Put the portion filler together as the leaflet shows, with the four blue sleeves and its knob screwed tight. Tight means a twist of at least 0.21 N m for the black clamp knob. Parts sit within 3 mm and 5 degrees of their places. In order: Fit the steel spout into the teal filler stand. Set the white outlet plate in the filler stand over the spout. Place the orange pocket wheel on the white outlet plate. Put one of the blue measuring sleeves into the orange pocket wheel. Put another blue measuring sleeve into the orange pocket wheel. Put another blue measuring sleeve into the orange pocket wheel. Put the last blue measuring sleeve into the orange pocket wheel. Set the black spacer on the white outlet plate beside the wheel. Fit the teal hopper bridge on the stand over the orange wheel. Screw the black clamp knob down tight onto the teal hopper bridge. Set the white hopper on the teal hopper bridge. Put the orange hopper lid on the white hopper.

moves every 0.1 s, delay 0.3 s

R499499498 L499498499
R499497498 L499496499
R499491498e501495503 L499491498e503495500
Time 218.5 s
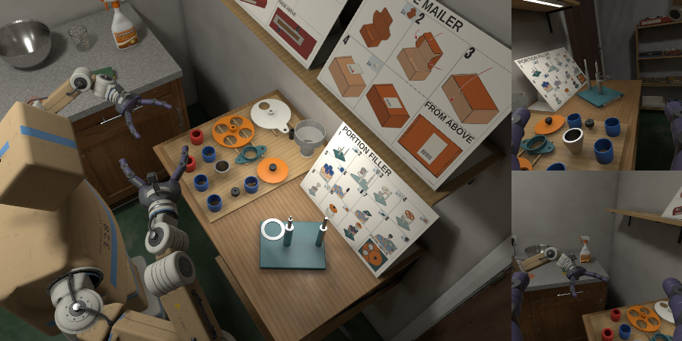C555 R440697398474507596597499526126t500426646i500574647e478725291 L415757480579507440439509421126t500575646i500426647e313764490

R499483499e501488505 L499483498e505489499
R499476499e501481505 L500476498e506483500
R499471498e501477505 L500470499e506480501
R499472498e501477504 L499472498e504479501
R499475498e500479503 L499475498e503480501
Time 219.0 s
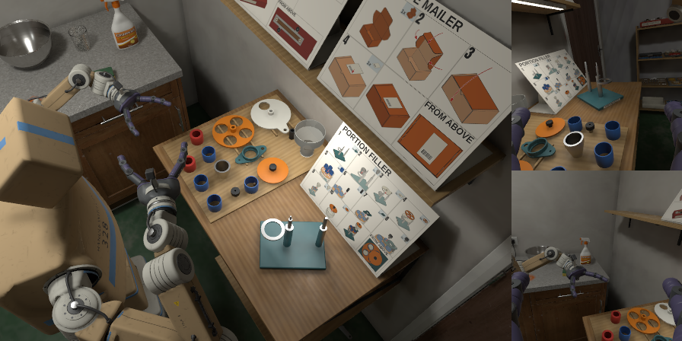C555 R440693398474507596597499526126t500426646i500574647e478722292 L415752480580507440439509421126t500575646i500426647e314762490

R500478498e500481502 L499477499e503481501
R500480498e500483501 L499479499e503482500
R499479498e500482501 L499479498e502481500
R499479498e500481502 L500479498e502481500
R499481498e500484502 L499481499e503482500
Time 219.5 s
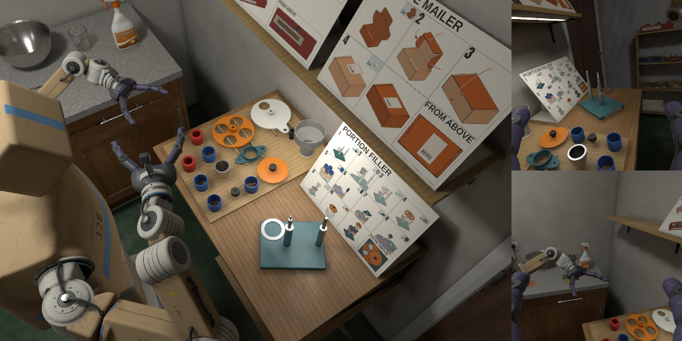C555 R440680398474507596597499526126t500426646i500574647e478711294 L415739480579507440439509421126t500575646i500426647e316752490

R499486499e500488501 L499486499e503484499
Re500495501
R499498498
hold
hold
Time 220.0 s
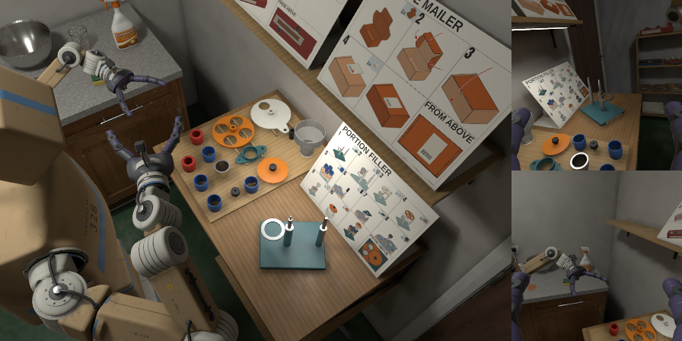C555 R440671398474507596597499526126t500426646i500574647e478702295 L415731480579507440439509421126t500575646i500426647e317743489

hold
B500500499
B499503493
B497507484
L499498499 B494511473
B492515463
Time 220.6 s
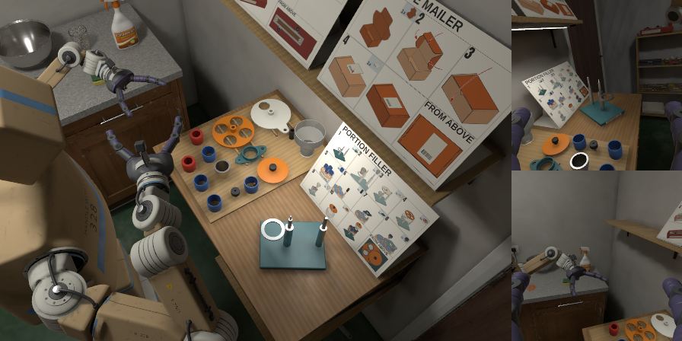C555 R440671398475507596597499526126t500426646i500574647e478702294 L415731480579507440439509421126t500575646i500426647e317742489

B491519452
B490522445
B488526436
B487528430
B486531424
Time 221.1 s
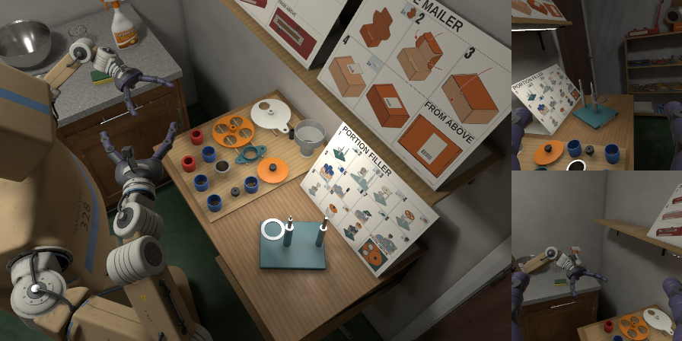C555 R437671395485507599599499515126t500426646i500574647e464701288 L421731479572507431431509428126t500575646i500426647e325742499

B485533420
B485534418
B485534417
B485534418
B485533419
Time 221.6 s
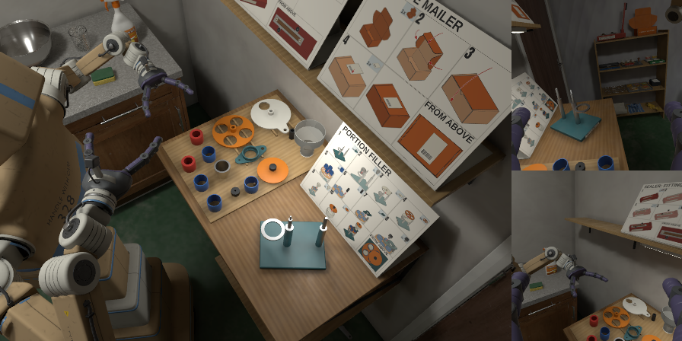C555 R428671389511507599599499489126t500426646i500574647e427702279 L435731475552507415415509448126t500575646i500426647e347742519

B486531423
B487530426
B487528432
B489524441
B490521448
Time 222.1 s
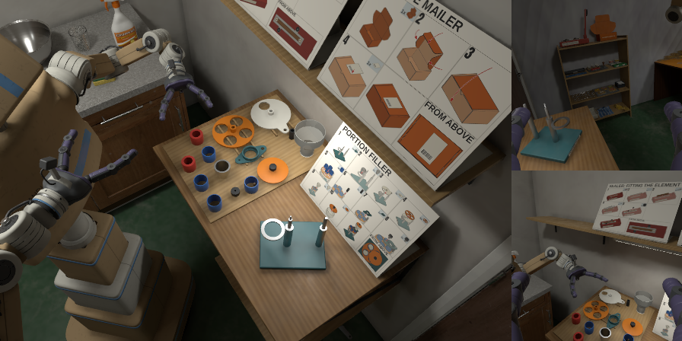C555 R417671386539507592592499461126t500426646i500574647e384702281 L448731467525507404404509475126t500575646i500426647e377742534

B492517458
B494513468
L498498499 B496509478
B498504490
hold
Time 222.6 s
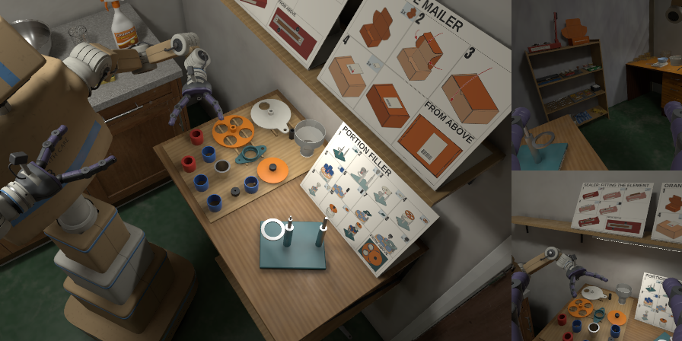C555 R409671386557507582582499443126t500426646i500574647e355702290 L456731458505507400401509496126t500575646i500426647e400742538

hold
hold
L502500499500498499500
L509503495499495496500
L519506489499492493500e501506495
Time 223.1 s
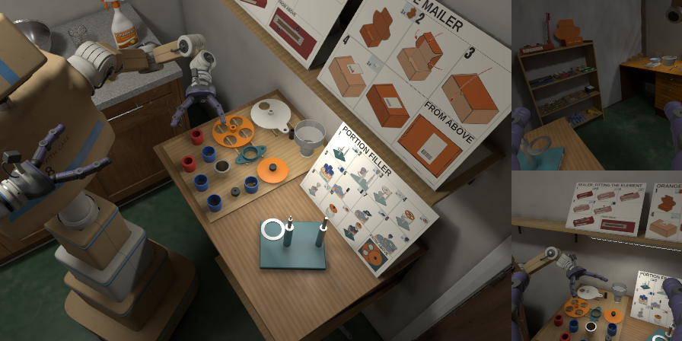C555 R408671386561507579579499439126t500426646i500574647e349702292 L457731456501507400400509500126t500575646i500426647e405742539

L529509485499487491500e500508493
L538512482500481489500e498512490
L544514482500476488500e496516487
L550517483500472489500e496518483
L552521487502468491500e496520480
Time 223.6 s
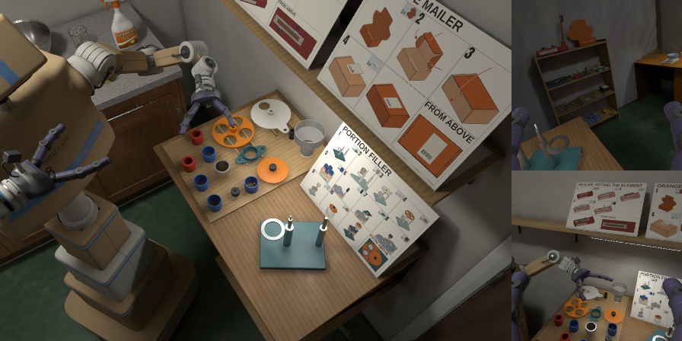C555 R408671386561507579580499439126t500426646i500574647e350701292 L466734452513505401402518489126t500575646i500426647e405745537

L551527492504464495500e495521477
L543533498505463501500e494522475
L533543503507463508500e494521473
L519549508508465514500e495520472
L507548514507467520500e496518472
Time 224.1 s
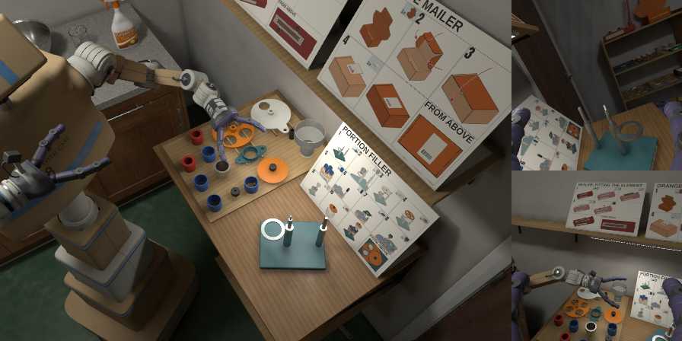C555 R408671386561507579579499439126t500426646i500574647e350701292 L493744445558502419423534446126t500575646i500426647e403753528

L498540521505470523500e498515474
L491528527501472524500e500511477
L486520530498475525500e501509480
L481516527495478524500
L478514522494481523500
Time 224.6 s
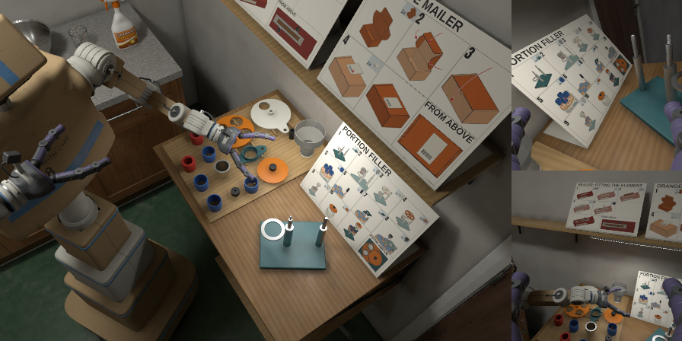C555 R408671386561507579580499439126t500426646i500574647e350701292 L504768451589530466457528414126t500575646i500426647e401762516

L476513514494485521500
L476510509494488518500
L480508505495492515500
L485505503496494511500e504501492
L490502501498497506500e506499497
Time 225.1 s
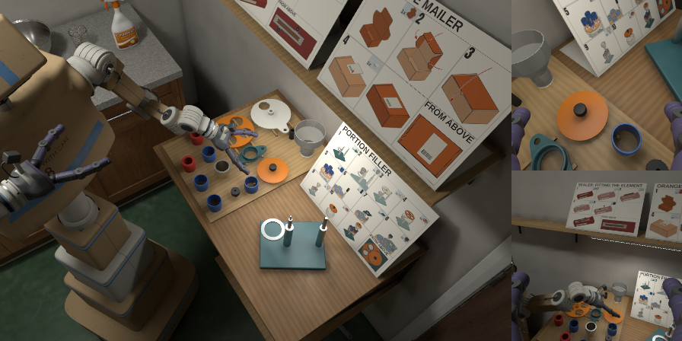C555 R408671386561507579580499439126t500426646i500574647e350701292 L494779464577563492483508402126t500575646i500426647e400766508

hold
L499499501500499501500
hold
hold
hold
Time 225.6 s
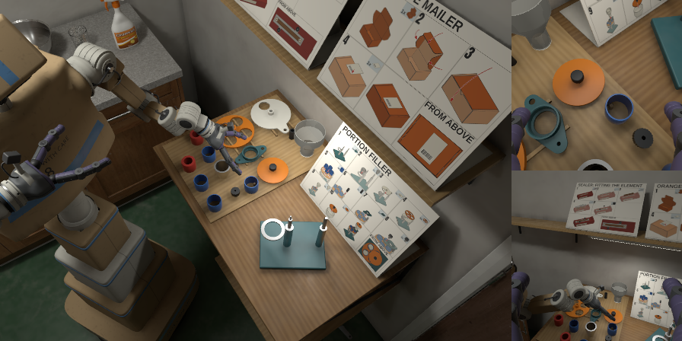C555 R408671386561507579580499439126t500426646i500574647e350701292 L487782465567574494491500400126t500575646i500426647e401766506

hold
L498498500
L497497500
hold
hold
L498499501t500499500i500501500
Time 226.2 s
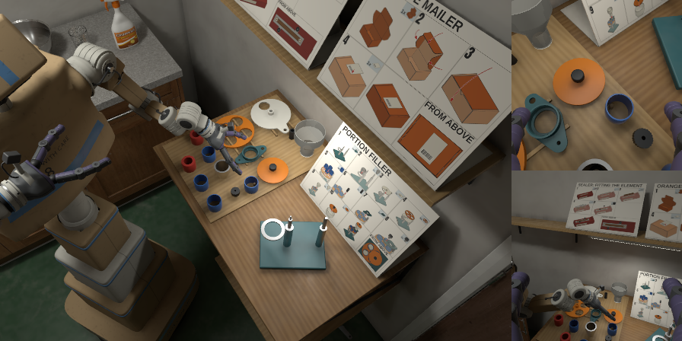C555 R408671386561507579580499439126t500426646i500574647e350701292 L487782465567574495491500400126t500575646i500426647e402765507

L495500503500501502500t500488500i500512500
L489501505500501504500
L478505507500499506500t500489500i500511500
L468511508501496507500t500493499i500510499
L465518505501492508500t500494500i500511500
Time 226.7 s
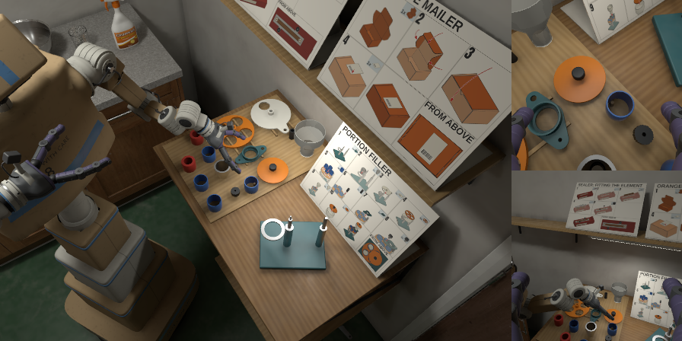C555 R408671386561507579580499439126t500426646i500574647e350701292 L486782466565576494491500400119t500568647i500433647e401766507

L468522502500490508500t500495500i500511500
L477520501500492507500t500494500i500511500
L486514500500495505500t500493500i500505500
L493507499t500492500i500505500
Lt500492500
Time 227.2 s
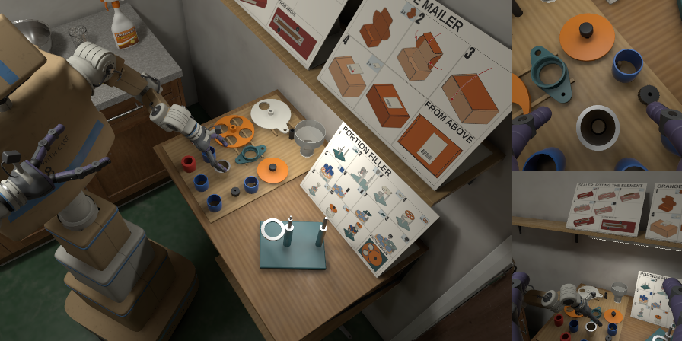C555 R408671386561507579580499439126t500426646i500574647e350701292 L471790468556583501502500400091t500556646i500449647e402760520

Lt500498500i500511499
Li500501500
Lt500499500
L499500500t500497500
L499508500i500498500
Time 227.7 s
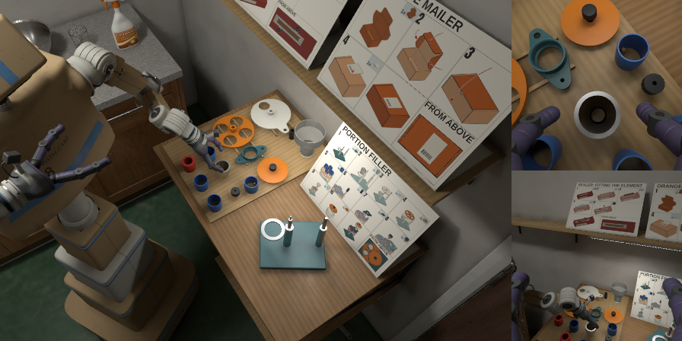C555 R408671386561507579580499439126t500426646i500574647e350701292 L469793468553585503505500400072t500547646i500458646e402759521

L498516501
L498520501
L499519500
L499515500
L499510500
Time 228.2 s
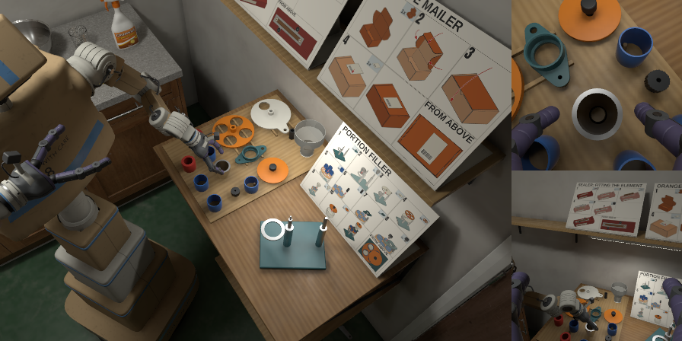C555 R408671386561507579580499439126t500426646i500574647e350701292 L468798468553585503505500400073t500545646i500455647e400760521

L499505500
hold
hold
hold
L499499501t500495500i500505500
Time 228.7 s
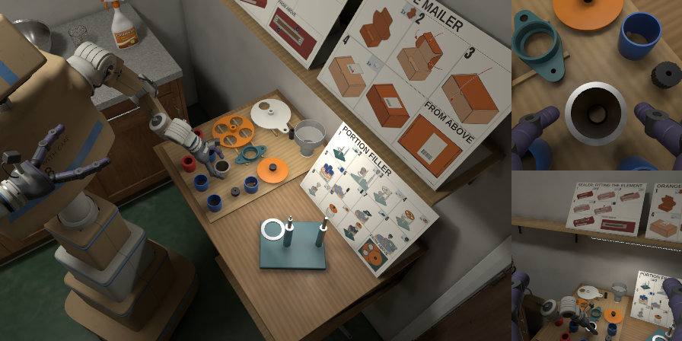C555 R408671386561507579580499439126t500426646i500574647e350701292 L469805468553585503505500400073t500545646i500455647e398761519

hold
Li500505500
Lt500495500i500505500
Lt500495500i500505500
L499499500t500495500i500505500
Lt500495500i500505500
Lt500495499i500507499
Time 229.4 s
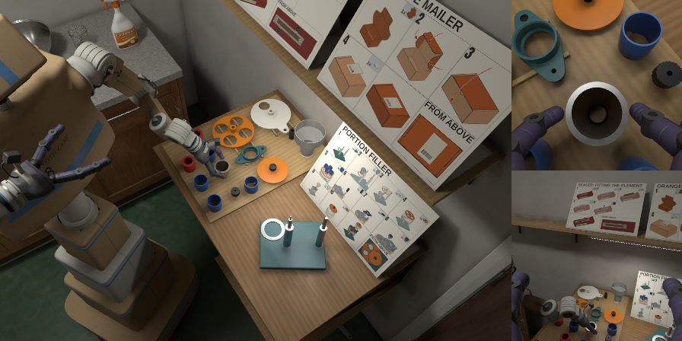C555 R408671386561507579580499439126t500426646i500574647e350701292 L469805468553585503505500400063t500540646i500461647e397761519

Lt500485497i500522495
Lt500475493i500536488
Lt500472491i500541485
L498497500t500471490i500541484
L498491500t500471491
L500484499i500542484
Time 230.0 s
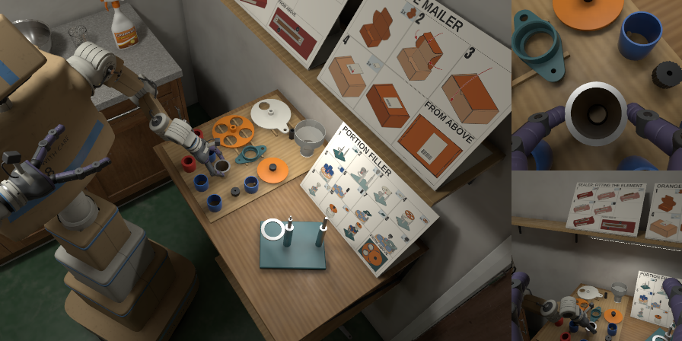C555 R408671386561507579580499439126t500426646i500574647e350701292 L469805468553585503505500400053t500535646i500465646e397761519

L503477495500501499500t500472491
L507472487500502498500
L514471475500503497500
L521474464500505496500
L524477457500506495500
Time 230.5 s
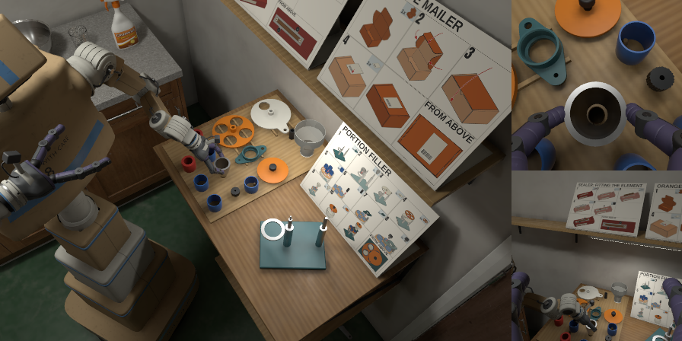C555 R408671386561507579580499439126t500426646i500574647e350701292 L469799467553584502504500400052t500534646i500465646e400760520

L525478455499507495500
L525478455499508497500
L525478455499508498500
L525478456499509498500
L526477456499510499500
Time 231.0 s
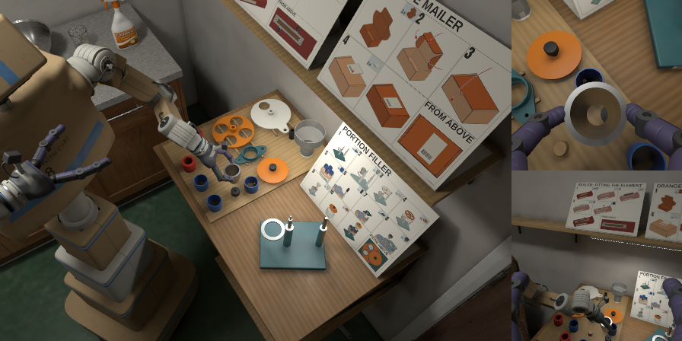C555 R408671386561507579579499439126t500426646i500574647e350701292 L480787449560580498496501400052t500534646i500465646e417759508

L527478457499510500500
L528479457500511501500
L529483457501512502500
L530487456501513504500
L528494458501513505500
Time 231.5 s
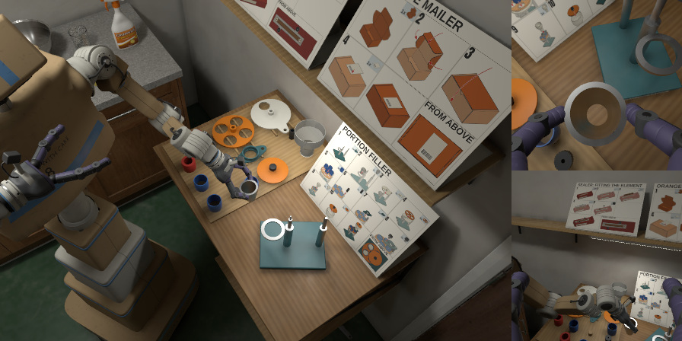C555 R408671386561507579579499439126t500426646i500574647e350701292 L495776425559580488480500402052t500534646i500465646e425759482

L523500463501513504500
L516505474500510502500
L508508486500505501500
L503506496
L500502500499501500500
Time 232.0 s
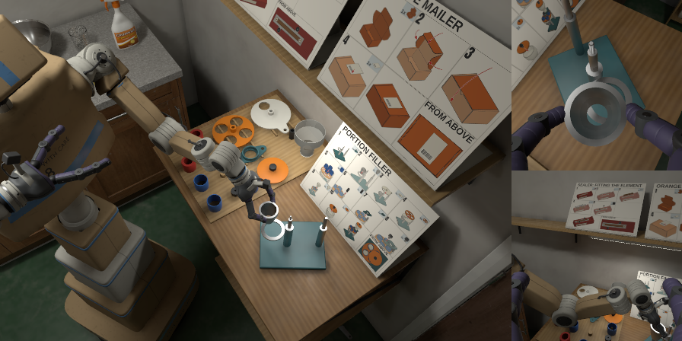C555 R408671385561507579579499439126t500426646i500574647e350701292 L510772402549584478459501409052t500534646i500465646e431747456

hold
hold
hold
hold
L499498503
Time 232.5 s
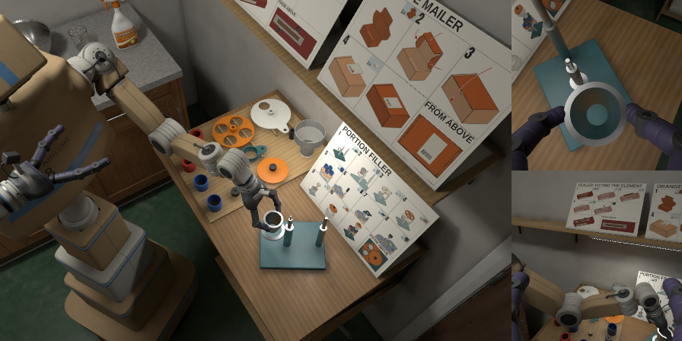C555 R408671386561507579580499439126t500426646i500574647e350701292 L512774398547585475454500411052t500534646i500465646e432744452

L500498503
hold
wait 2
L499502501
L499505501
L498508501
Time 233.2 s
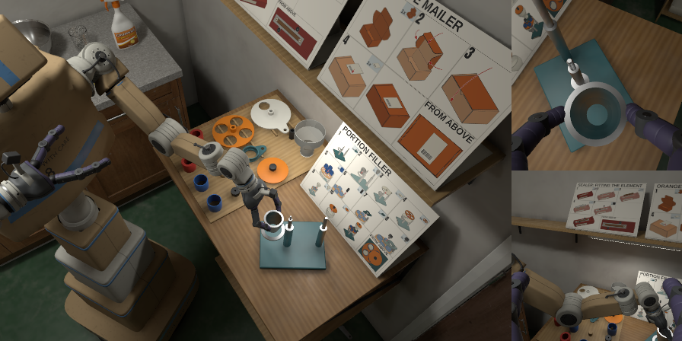C555 R408671385561507579580499439126t500426646i500574647e350701292 L512774398547585475454500411052t500534646i500465646e432744453

L498510502
L499516502
L499519502
L499520501
L499517501
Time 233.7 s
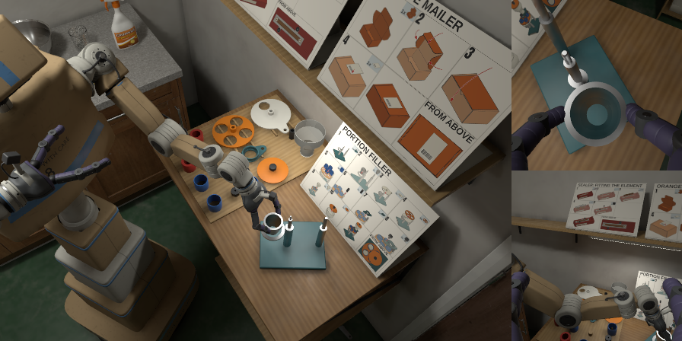C555 R408671385561507579580499439126t500426646i500574647e350701292 L512779398547585475454500411052t500534646i500465646e432745453

L499509502
L498502502
hold
hold
L499500502t500479494i500533490
